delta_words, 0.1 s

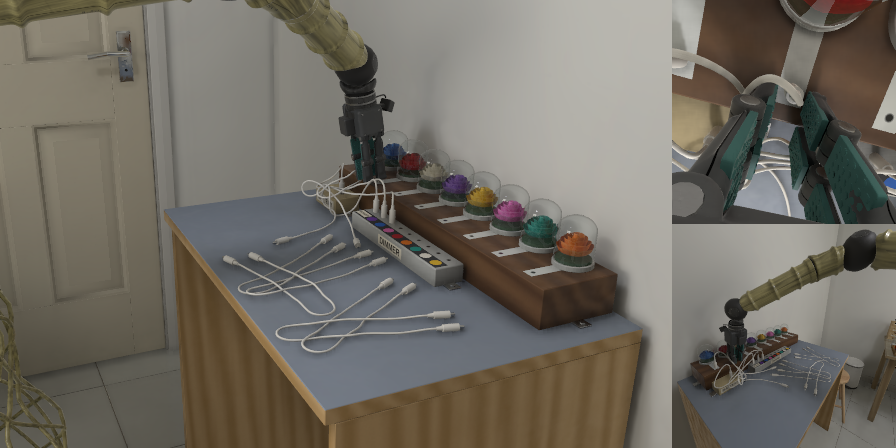R 80 494 1631, 16 98 7, 42 0 -91, 22. Base. Camera 591, 1 35 94, 100 -1 0

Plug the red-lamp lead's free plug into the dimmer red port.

R left 1 up 5 near 1 B500500500
